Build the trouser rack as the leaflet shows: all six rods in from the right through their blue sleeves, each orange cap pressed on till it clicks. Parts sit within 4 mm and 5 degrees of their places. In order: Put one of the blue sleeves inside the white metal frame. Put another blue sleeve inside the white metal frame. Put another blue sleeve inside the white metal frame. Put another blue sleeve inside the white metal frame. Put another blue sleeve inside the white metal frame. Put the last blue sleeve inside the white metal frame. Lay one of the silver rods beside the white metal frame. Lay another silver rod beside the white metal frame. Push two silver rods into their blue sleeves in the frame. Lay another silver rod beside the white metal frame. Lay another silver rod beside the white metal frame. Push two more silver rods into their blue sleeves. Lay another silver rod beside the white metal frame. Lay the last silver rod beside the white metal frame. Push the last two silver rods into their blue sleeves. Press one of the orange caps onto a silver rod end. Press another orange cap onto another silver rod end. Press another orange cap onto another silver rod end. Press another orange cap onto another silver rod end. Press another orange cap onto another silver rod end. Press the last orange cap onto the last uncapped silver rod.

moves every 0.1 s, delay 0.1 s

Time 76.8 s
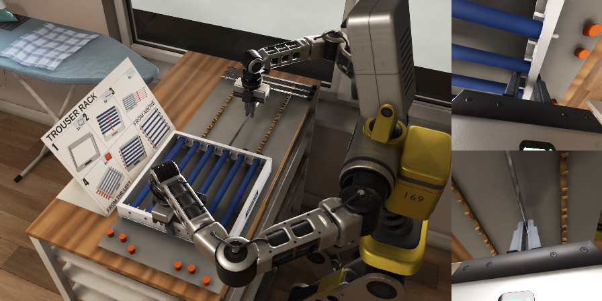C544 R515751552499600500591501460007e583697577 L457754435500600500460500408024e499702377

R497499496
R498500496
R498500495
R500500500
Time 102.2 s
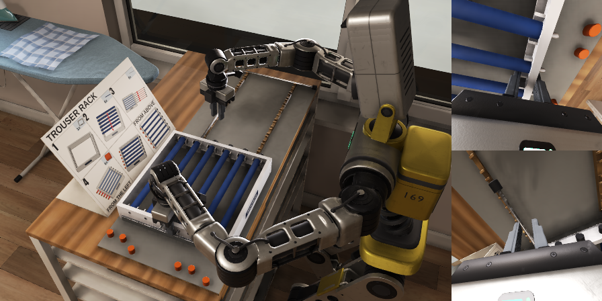C544 R488745546499600500574501432022e557695559 L457754435500600500460500408024e499703377

R530504543500521499500
R530504543500521500500
R530503543500521500500
R530503543500521500500
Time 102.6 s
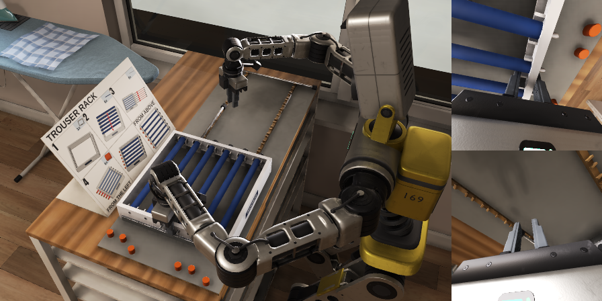C544 R503747568499600500544500410022e575696573 L457754435500600500460500408024e499703377

R530504543500521499500
R530504543500521499500e528498511
R530503543500522500500
R530503543500522500500
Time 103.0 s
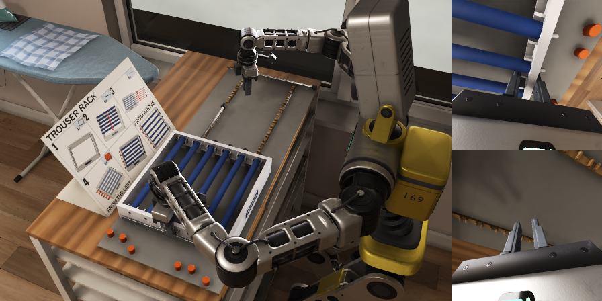C544 R516748587500600500512500401022e588696578 L457754435500600500460500408024e499703377

R530504543500521500500
R530504543500521500500
R530503543500521500500
R529503542500521500500
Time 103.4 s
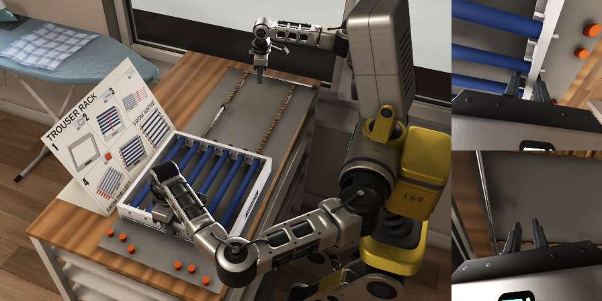C544 R529750606500600500480499402022e597698581 L457754435500600500460500408024e499703377

R525503536500518500500
R520503528501514499500
R511501516501508499500e502498501
Re500497501
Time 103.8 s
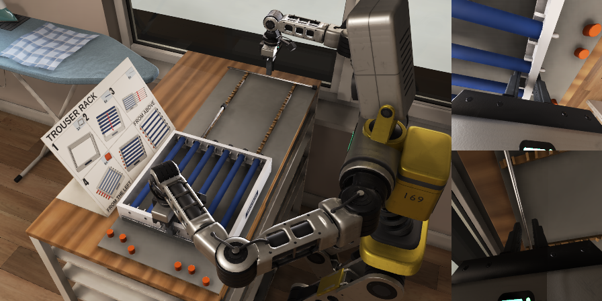C544 R538751618500600500460500408022e599698581 L457754435500600500460500408024e499703377

hold
hold
R500509500
R500518500
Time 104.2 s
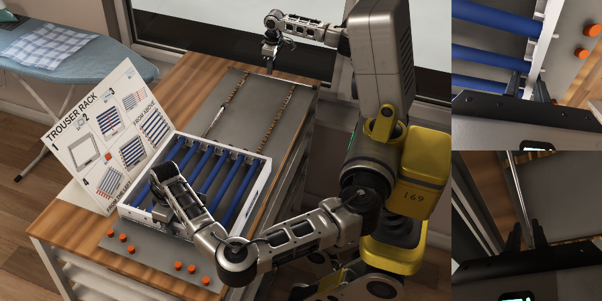C544 R538751619500600500459500409022e599697581 L457754435500600500460500408024e499703377

R500521500
R500518500
R500510500
R500503500
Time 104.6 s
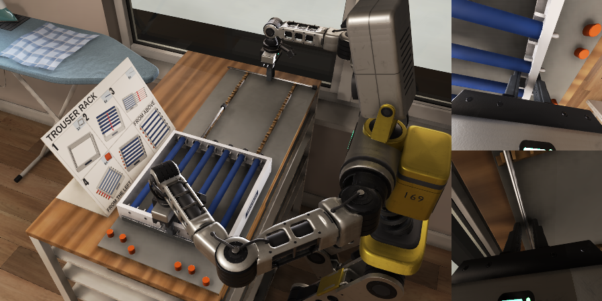C544 R538760619501600500459500409022e599700581 L457754435500600500460500408024e499703377

hold
R500500500500500500478
hold
hold
hold
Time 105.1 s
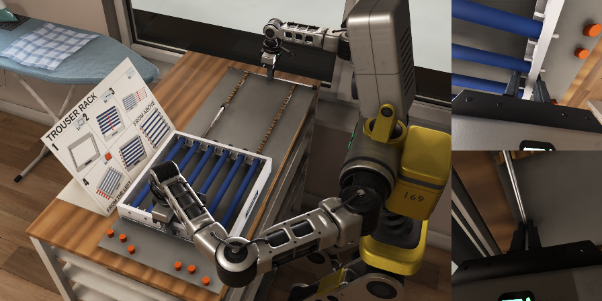C544 R538760619500600500459500409007e599701581 L457754435500600500460500408024e499703377

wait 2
R500487500
R498476499500498500500
R491479491501492500500
R483491483502485499500
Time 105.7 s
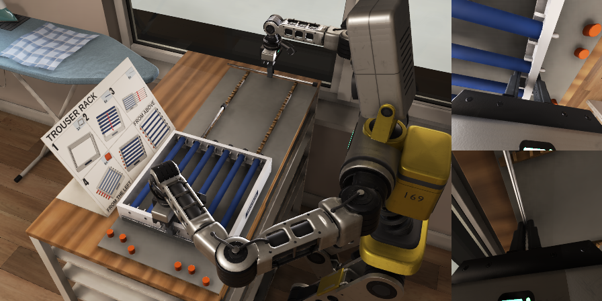C544 R537753618500600500462500407007e599699581 L457754435500600500460500408024e499703377

R476496476503478499500e489496499
R472497473504475499500e486496498
R469498472504474500500e483498496
R468499473504474500500e482499495
